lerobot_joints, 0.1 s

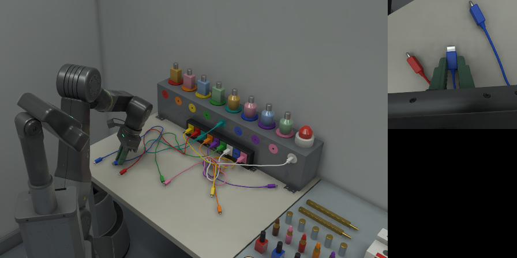R joints 28 31 89 18 78 -137, 413 -181 17, -9 40 -91, 97 22 0, 15. Torso joints 333. Base. Camera -969 -167 1068, 81 -18 -55, -20 -98 2
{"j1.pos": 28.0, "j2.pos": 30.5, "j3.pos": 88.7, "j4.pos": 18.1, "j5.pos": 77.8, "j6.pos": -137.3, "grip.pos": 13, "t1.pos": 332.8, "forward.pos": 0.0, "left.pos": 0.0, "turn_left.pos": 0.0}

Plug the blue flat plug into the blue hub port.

{"j1.pos": 29.3, "j2.pos": 28.5, "j3.pos": 85.5, "j4.pos": 17.5, "j5.pos": 82.9, "j6.pos": -136.9, "grip.pos": 0, "t1.pos": 332.9, "forward.pos": 0.0, "left.pos": 0.0, "turn_left.pos": 0.0}
